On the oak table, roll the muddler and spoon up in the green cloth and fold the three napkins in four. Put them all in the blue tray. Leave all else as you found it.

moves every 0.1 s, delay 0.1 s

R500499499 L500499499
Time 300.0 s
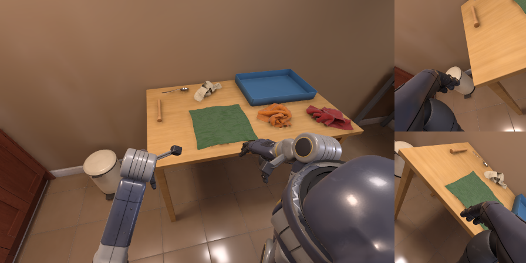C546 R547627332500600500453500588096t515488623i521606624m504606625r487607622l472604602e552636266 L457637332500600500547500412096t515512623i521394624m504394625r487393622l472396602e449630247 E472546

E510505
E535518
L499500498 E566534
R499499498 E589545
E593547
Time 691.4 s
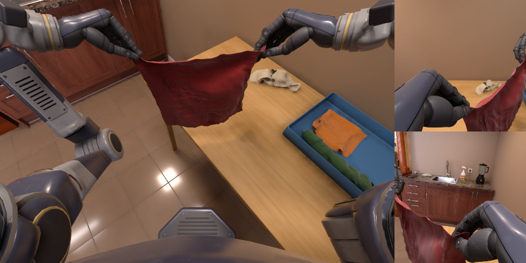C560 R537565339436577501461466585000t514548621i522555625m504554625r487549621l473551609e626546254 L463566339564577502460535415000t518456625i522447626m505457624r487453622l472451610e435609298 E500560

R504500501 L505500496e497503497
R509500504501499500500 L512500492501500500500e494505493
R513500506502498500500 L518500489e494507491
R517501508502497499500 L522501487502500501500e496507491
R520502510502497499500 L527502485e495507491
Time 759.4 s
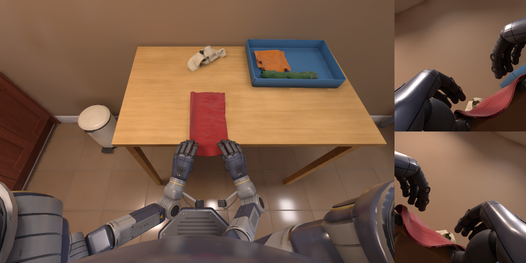C560 R524663324465537586486407535025t516528623i521567625m504569625r488567622l473569609e511619232 L497663324531538587488593464029t515473624i521432625m504428625r487431622l472429609e422627236 E500560

hold
hold
R500499498 L501499500
hold
hold
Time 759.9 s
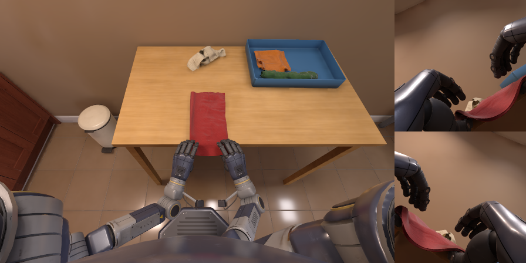C560 R524663324465537586486407535031t515524624i521570625m504570625r488571622l473573609e511619232 L497663324531538587488593465031t515476625i521430626m504430625r487429622l472427609e422627236 E500560

hold
Rt500502500i500499500r500494500l500494500 Lt500499500i500502500m500502500r500502500l500502500
R501500499t501509498i500496499m500498499 L500500498
Rt500503500i500498500m500499500
Rt501509498i500495499m500497500
Rt499497501i500501501m500501501 Lt500497499i500503499r500507500l500507500
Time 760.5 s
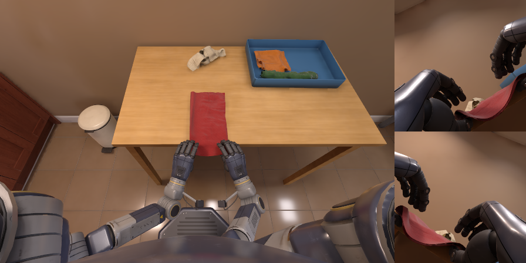C560 R524663324465537586486407535024t516529623i521568625m504569625r488565622l473567609e511619232 L497663324531537587488593465029t515475625i521432626m504432625r487431622l472429609e422627236 E500560

R500500499t500506499i500497500m500498500r500499500l500499500 L500500499t500491498i500505498m500502499
R501501498t499498502i500499501m500498501 L500501498t500498500i500502500m500501500l500505500
Rt500504499i500497499m500498499r500498500l500498500 Lt500492498i500504499m500502499
Rt501510497i500493498m500496499r500497500l500497500 Lt500501501i500500501m500502501r500499500
R500500498t499500500i500499500m500499500 L500500498t500499501i500502501m500504501r500499500
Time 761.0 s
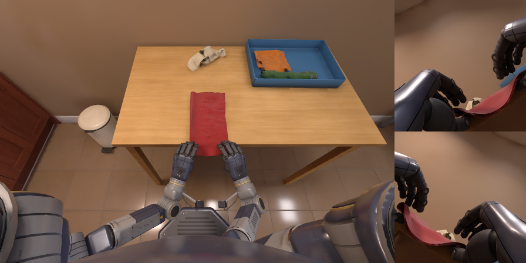C560 R524663324465537586486407535018t515532624i521564625m504566625r488564622l473566609e512619232 L497663323531537587488593465019t515468623i521436625m504433625r487438622l472435609e422627236 E500560

R500501498t500504499i500497500m500498500r500497500l500497500 L500501498t500500502i500502501r500501500l500502500
Rt499495503i500501502m500499501r500499500l500499500 Lt500499500i500502500m500503500r500503500
R501500499t500498502i500498501m500496501 Lt500491498i500505499m500503499r500506500l500505500
Rt500502500i500498500m500499500r500498500l500498500 Lt500498500i500502500m500503500r500501500l501500500
Rt502516494i500490497m500494498r500495500l500495500 Lt500494498i500503499m500502499r500504500l500504500
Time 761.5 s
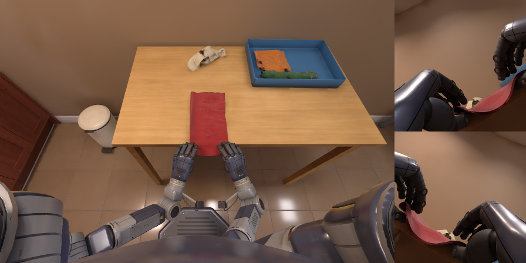C560 R524664323465537586486407535014t515533625i521561626m504563626r488561622l473563609e512619232 L497664323531537587488593465011t515465624i521440625m504438625r487441622l472439609e422627236 E500560

Rt500499500i500499500m500498500r499500500l500500499 Lt501493498i500504499m500502499
Ri500502501r500502500l500502500 Lt500494498m500502499r500504500l500504500
Rt499491503r500503500 Lt500498500i500502500m500501500
Ri500502500
Rt500499500 Lt500502501i500499500
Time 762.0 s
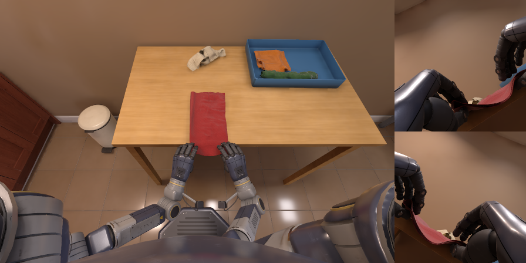C560 R524664323465537586486407535012t515533625i521560625m504560626r488561622l473563609e512619232 L497664323531537587488593465003t516460623i521444625m504441625r487445622l473443609e422627236 E500560

Lt500502501r500501500l500501500
Rt500506500i500495500m500494500r500495500l500494500 Lt500497499i500502500m500502500
Rt500505500 Lt501487495i500507498m500504499l500501500
Rt500505500i500495500m500494500r500495500l500494500 Lt502478490i499512496m500506498
Rt500505500i500494500m500494500r500495500l500494500 Lt503478490i499512495m500506497r500501500l500501500
Ri500495500m500494500r500495500l500494500
Rt500505500i500494500m500494500r500495500l500494500 Li500513495m501506498l500501500
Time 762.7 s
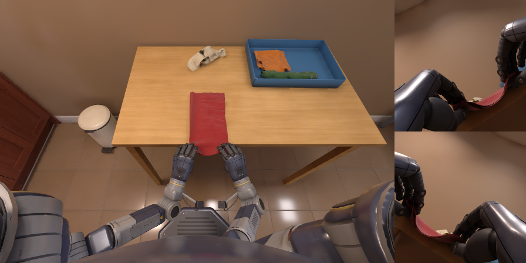C560 R524664323465537586486407535000t515538625i521555626m504553626r488555622l472556610e512619232 L497664323531537587488593465000t515456622i520444625m504443624r487446622l472444609e422627236 E500560

Rt500508499i500493498m500494499r500494500l500495499 Lr500501500l500501500
Ri500495498m500496498 Li500515494l500501500
Rt501520493i499490496m500493496 Lt503480490m500507497r500501500l500501500
Rt503532487i498485494m501490495
Rt504536484i498483493m501489495 Ll500501500
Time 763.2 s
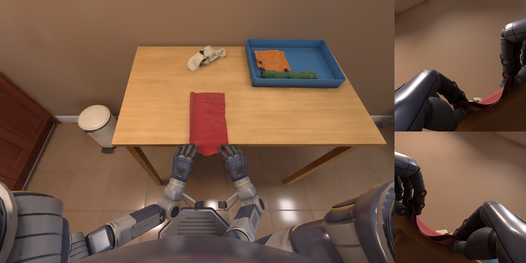C560 R524664323465537586486407535000t515538626i522550625m503549626r488547622l472549609e512619232 L497664323531537587488593465000t516455622i522443625m504443625r487447622l472445609e422627236 E500560

Rt504535484
Ri500482492m502491495
hold
hold
hold
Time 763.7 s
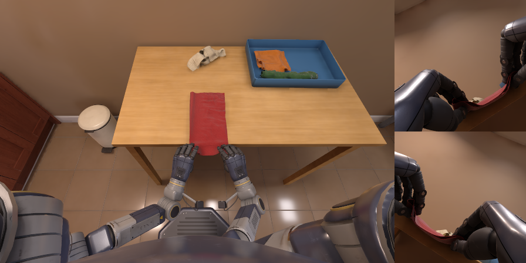C560 R524664323465537586486407535000t515539626i521551626m505549627r488547622l472549609e512619232 L497664323531537587488593465000t516455622i523443625m504443625r487448622l472446609e422627236 E500560

R501499499 L500499499
R501495499499499500500 L500496499499501500500
R500491500498498499500 L500491500498502501500
R501487501497498499500 L499486501497503501500
R501483502496497499500 L498483502496504501500
R501481502495497498500 L498481503496505502500
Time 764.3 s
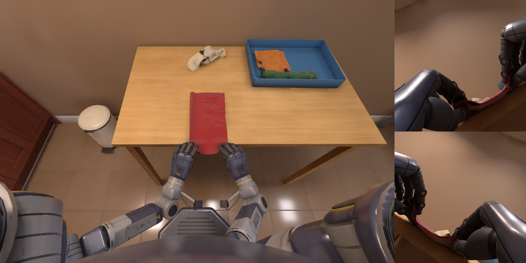C560 R525660324463540584484409537000t515539626i521551626m505549627r488547622l472549609e510617230 L497660323533540585486591462000t516455622i523443625m504443625r487448622l472446609e419626235 E500560

R502479503496497498500 L499479503496505502500
R502477504496497498500 L499477503495504502500
R502477504495497498500 L499477505495504503500
R504477505495497498500 L502477506496504503500
R506476508496497497500 L505476508496503502500
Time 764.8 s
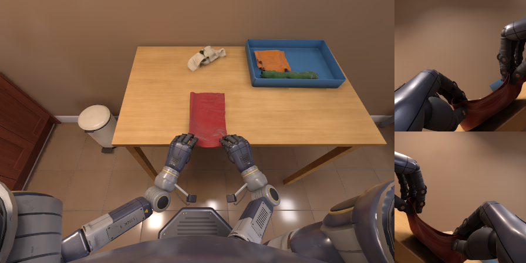C560 R525649326460550577478413544000t515539626i521551626m505549627r488547622l472549609e509615226 L497649326538550578478587455000t516455622i523444625m504443625r487448622l472446609e411622232 E500560

R509474511496498497500 L509474511495502502500
R511474513496498498500 L511474512495502502500
R510481510497498498500 L509480509497502502500
R507488506498499499500e506505505 L507487506498502501500
R505491504499500499500 L505491504498501501500
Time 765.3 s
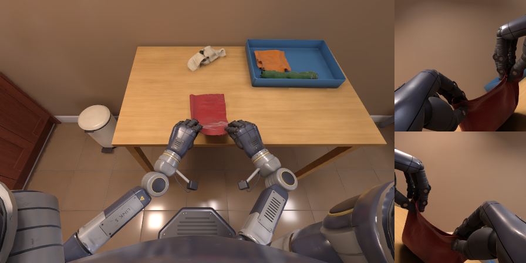C560 R529637331459558571471418550000t515539626i521551626m505549627r488547622l472549609e514618226 L501637331539558572472582449000t516455622i523444625m504443625r487448622l472446609e417624228 E500560

R505491504499500499500 L504492504
R505492504499499499500 L504492504499500501500
R505491504499499499500 L505492504498501501500e517505496
R505491504498499500500 L505490505499501501500e511504502
R506490505498499499500 L505488506e500503512
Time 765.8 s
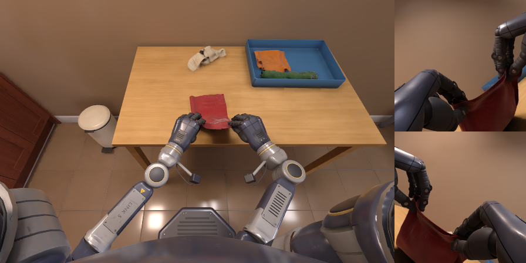C560 R532632334460560569469420552000t515539626i521551626m505549627r488547622l472549609e517621228 L503632334540561569470579447000t516455622i523444625m504443625r487448622l472446609e426626225 E500560

R507488507 L506487507499500501500e492503521
R507488507498500499500 L508488507497501502500e493503524
R507488507498499499500 L507488507497501502500
R508486508498499498500 L508487508498501501500
R511481511497499498500 L511481512497501502500e516507521
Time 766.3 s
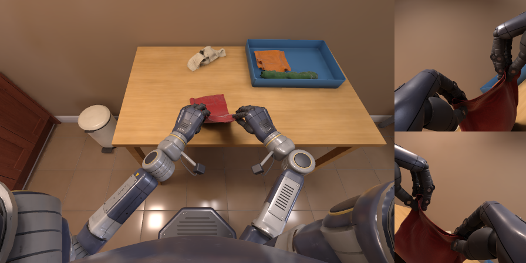C560 R536626338459564565467423555000t515539626i521551626m505549627r488547622l472549609e525625231 L507626338539564566468577445000t516455622i523444625m504443625r487448622l472446609e425628235 E500560

R514475515496499498500 L514474516496501503500e537511517
R516473518496500497500 L516474516495501503500
R515474517496500497500 L515475516495501503500e577505502
R515474518495499498500 L515474517496501503500
R514474519495499498500 L514472520497501504500
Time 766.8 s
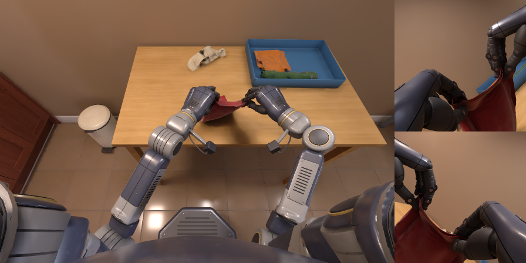C560 R543614347462571560462429560000t515539626i521551626m505549627r488547622l472549609e549632240 L514614346538571559463570439000t516455622i523444625m504443625r487448622l472446609e450632241 E500560

R514474520496500497500 L514473520496501504500
R513474520496500497500 L513473521496500503500
R513474519496500497500 L512473519496500502500
R512474517497500497500 L511474517497500502500
R510475514498500498500 L510475514497500502500
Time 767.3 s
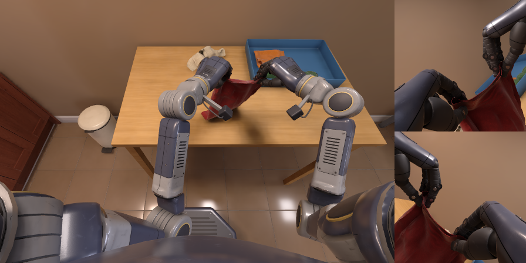C560 R551600358465578552458437566000t515540626i521551626m505549627r488547622l472549609e579626257 L522600358534578553459563434000t516455622i523443625m504443625r487448622l472446609e484622253 E500560

R509476511497500498500 L509476512497500502500
R508476509497500498500e525477521 L507476510498500502500e524475518
R507476508498500498500 L506476508498500502500
R507476508498500498500 L507475507497500501500
R507475507498500498500 L507474507498500501500
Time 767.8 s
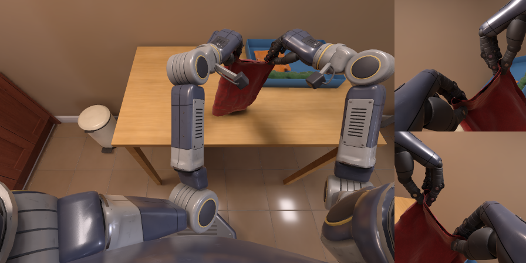C560 R556587365468582547455443569000t515540626i521551626m505549627r488547622l472549609e594614270 L527587365531582548456557431000t516455622i523443625m504443625r487448622l472446609e498609264 E500560

R506474506498500498500 L505474507498500501500
R506475506498500498500 L505475506498500501500
R505476505498500499500 L504476505498500502500
R505478505498501499500 L504478504
R504481504 L503481503499500501500
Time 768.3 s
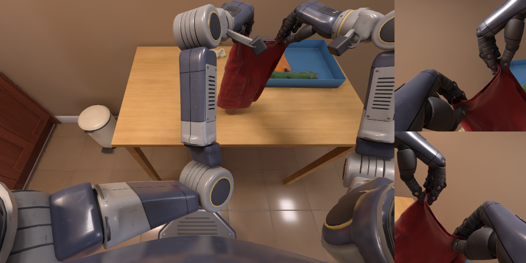C560 R560574369470585543453447571000t515540626i522551626m505549627r488547622l472549609e601602280 L531573369528585544454552428000t516455622i523443625m504443625r487448622l472446609e505596273 E500560

R503484502499500499500 L502484502498500501500
R502488501 L501488501e505487505
R501493501500500499500 L500492501
R501496500
hold
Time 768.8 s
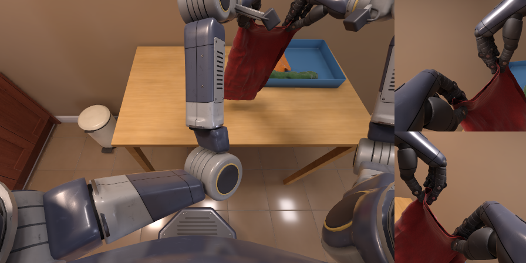C560 R562566371472586542453449572000t515540626i522551626m505549627r488547622l472549609e603594285 L533566371527587542453550427000t516455622i523443625m504443625r487448622l472446609e507588277 E500560

R499499498 L498500498
hold
hold
hold
hold
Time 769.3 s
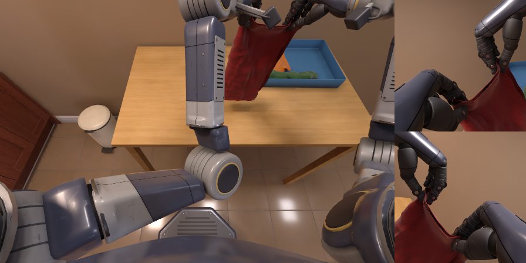C560 R562566371472586542453449572000t515540626i522551626m505549627r488547622l472549609e604594285 L533565371527586542453550427000t516455622i523443625m504443625r487448622l472446609e507588277 E500560

hold
hold
hold
B502497500
B505492500
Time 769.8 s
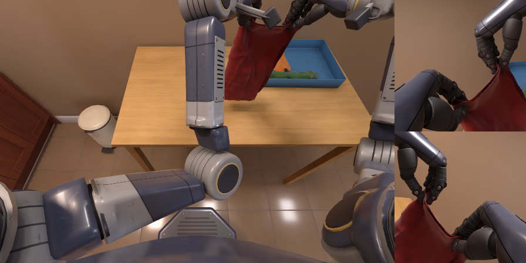C560 R562566371472586542453449572000t515540626i522551626m505549627r488547622l472549609e603594285 L533565371527586542453550427000t516455622i523443625m504443625r487448622l472446609e507588277 E500560

B509485500
B514478500
B519471500
B523464501
B526459501
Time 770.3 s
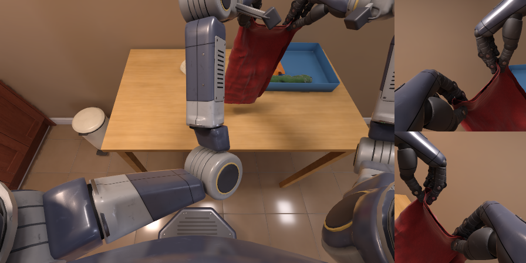C560 R562566371472586542453449572000t515540626i522551626m505549627r488547622l472549609e602594284 L534565371527586542454550427000t516455622i523443625m504443625r487448622l472446609e506588276 E500560

B529455501
B532451500
B534447500
B535445500
B536444501
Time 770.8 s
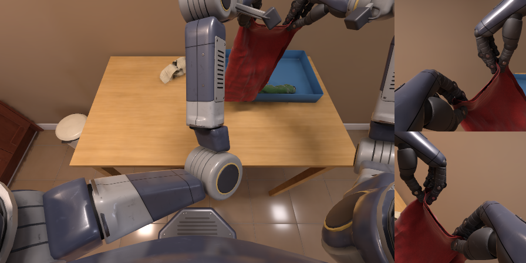C560 R562566371472586542453449572000t515540626i522551626m505549627r488547622l472549609e601594283 L534565371527586542453550427000t516455622i523443625m504443625r487448622l472446609e505588275 E500560

B537443501
B537443501
B536444500
B534446500
B532449500
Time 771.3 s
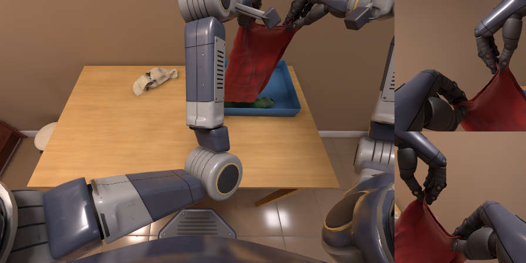C560 R562566371472586542453449572000t515540626i522551626m505549627r488547622l472549609e600594282 L533566371527586542453550427000t516455622i523443625m504443625r487448622l472446609e504588274 E500560

B530453501
B528458501
B524463501
B520468500
B516474500
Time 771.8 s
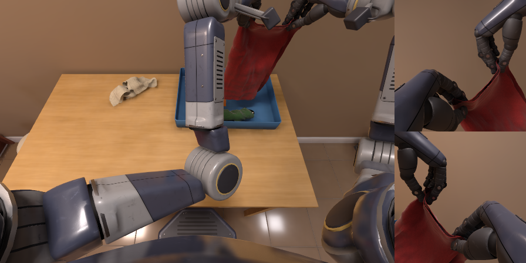C560 R562566370472586542453450572000t515540626i522551626m505549627r488547622l472549609e601594283 L533566370527587542453550427000t516455622i523443625m504443625r487448622l472446609e505588275 E500560

B513481500
B508488500
hold
hold
hold
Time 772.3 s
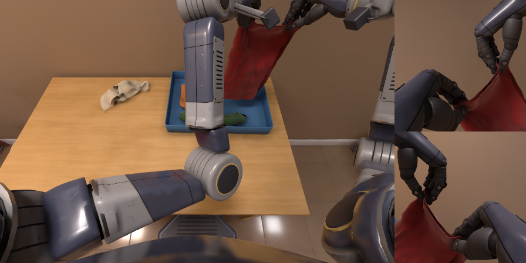C560 R561566370472586542453449572000t515540626i522551626m505549627r488547622l472549609e602594284 L533566370527587542453550427000t516455622i523443625m504443625r487448622l472446609e506588276 E500560

hold
hold
hold
hold
hold
